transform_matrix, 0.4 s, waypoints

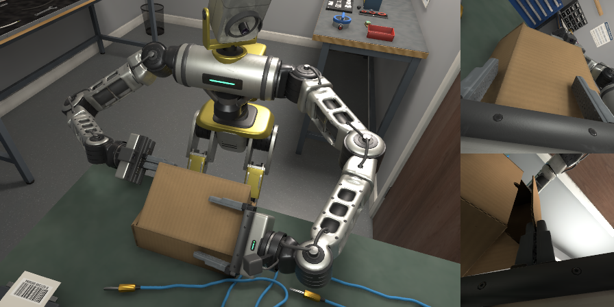R 416 -34 978, 13 99 11, -82 4 56, 2. L 538 97 969, -21 -96 -20, -77 3 64, 100. Base. Camera 874 210 1495, -72 -16 -68, -26 96 4
right matrix: -0.551 -0.825 0.127 0.416 0.163 0.043 0.986 -0.034 -0.819 0.564 0.110 0.978; gripper: 0.002
left matrix: 0.607 -0.766 -0.211 0.538 -0.289 0.035 -0.957 0.097 0.740 0.642 -0.200 0.969; gripper: 0.100
base: 0.000 0.000 0.000

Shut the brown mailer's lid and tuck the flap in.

right matrix: -0.755 -0.638 0.154 0.406 0.174 0.032 0.984 -0.035 -0.633 0.769 0.086 0.986; gripper: 0.000
left matrix: 0.609 -0.765 -0.209 0.538 -0.289 0.031 -0.957 0.098 0.739 0.643 -0.203 0.968
base: 0.000 0.000 -0.001
